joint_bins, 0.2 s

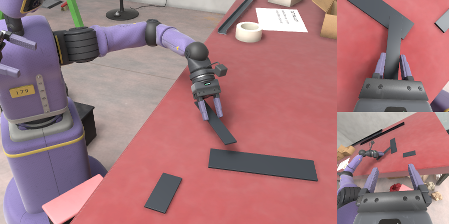R joints 99 30 -23 135 79 -83 -125, 359 4 912, 49 82 -29, 77 -56 -31, 68. L joints 128 107 -103 101 -85 50 -13, 410 438 678, 70 -5 -71, -8 -100 0, 32. Torso joints 34. Camera 1072 20 1240, -75 32 -58, 40 92 0

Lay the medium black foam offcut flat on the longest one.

128 128 128 128 128 128 128 255 121 111 131 125 96 124 182 105 128
